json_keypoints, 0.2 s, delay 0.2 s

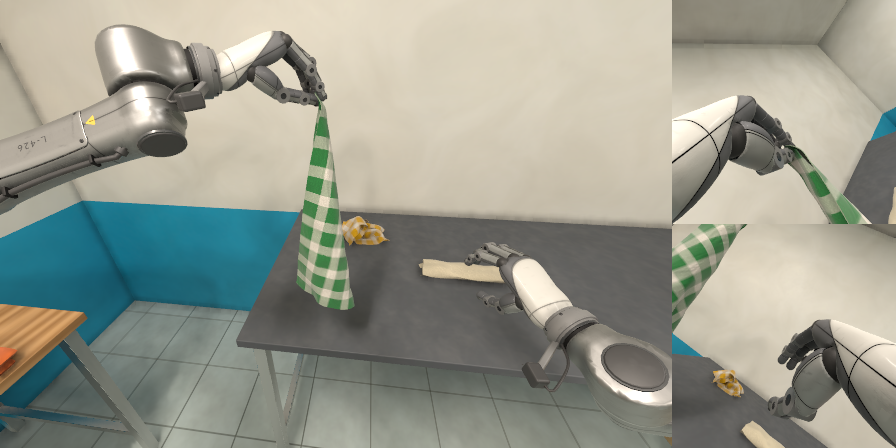R 569 -224 1061, 75 25 -62, 58 20 79, 50, tips 13 18 134, 25 84 135, 7 84 135, -11 84 132. L 624 97 1372, 52 -61 -60, -34 50 -80, 0, tips 19 -50 133, 25 -60 136, 6 -57 135, -12 -53 131. Base. Head 6 30. Camera 145 9 1415, 86 9 -50, 10 -99 0
{"right": {"points": [479.4, -254.5, 1134.9, 548.6, -231.0, 1033.6, 589.2, -216.9, 1088.6], "thumb": [13.2, 17.6, 133.7], "index": [24.6, 83.6, 135.4], "middle": [6.7, 83.7, 135.3], "ring": [-11.2, 84.3, 131.6]}, "left": {"points": [561.2, 170.0, 1444.5, 620.2, 102.1, 1364.5, 627.0, 92.1, 1380.4], "thumb": [18.6, -49.9, 132.6], "index": [25.3, -59.6, 135.8], "middle": [5.8, -56.6, 134.8], "ring": [-11.6, -52.6, 131.4]}, "base": [0.0, 0.0, 0.000], "head": [0.105, 0.524]}

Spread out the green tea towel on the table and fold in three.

{"right": {"points": [479.4, -254.6, 1135.1, 548.6, -230.9, 1033.7, 589.1, -217.0, 1088.6], "thumb": [12.9, 17.7, 133.6], "index": [24.5, 83.8, 135.4], "middle": [6.8, 83.6, 135.3], "ring": [-11.2, 84.1, 131.6]}, "left": {"points": [571.6, 182.9, 1445.3, 615.5, 106.9, 1362.8, 620.4, 95.4, 1378.4], "thumb": [20.6, -72.9, 121.6], "index": [21.3, -42.6, 128.8], "middle": [5.8, -49.6, 131.8], "ring": [-11.6, -52.5, 131.5]}, "base": [0.1, -0.1, 0.000]}
